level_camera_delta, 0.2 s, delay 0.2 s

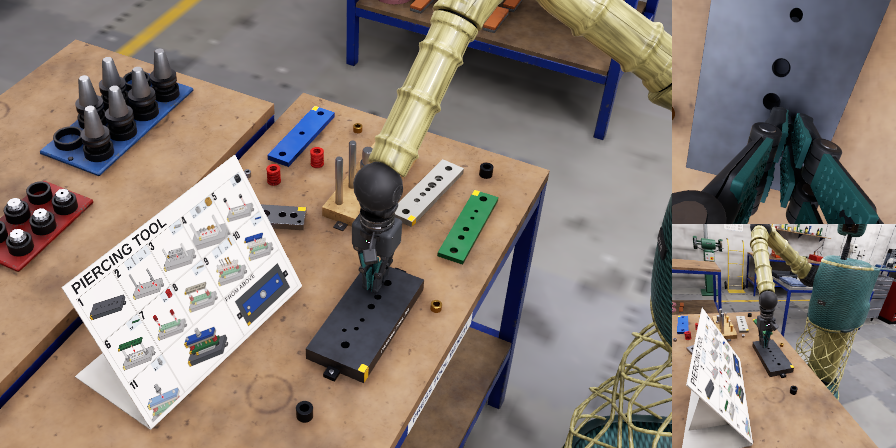R 74 1334 1273, 1 100 0, -88 0 47, 7. Base. Camera 1387, 0 68 73, 100 0 0

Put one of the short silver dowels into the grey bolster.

R500500500500500500522 B500500500
